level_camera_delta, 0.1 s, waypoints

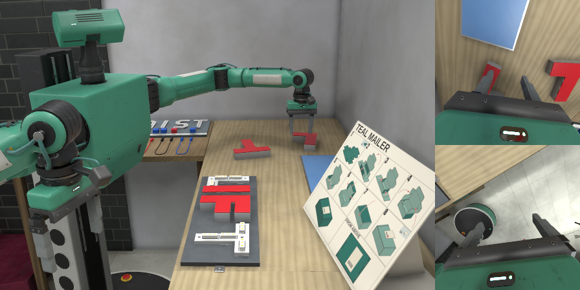R -259 384 603, 0 100 0, -36 0 -93, 110. L 310 515 1566, -1 100 0, -100 -1 -1, 63. Base. Camera 606, -1 34 94, 100 4 0

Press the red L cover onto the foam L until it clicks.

R500501499 L545509558500525499500 B500500500
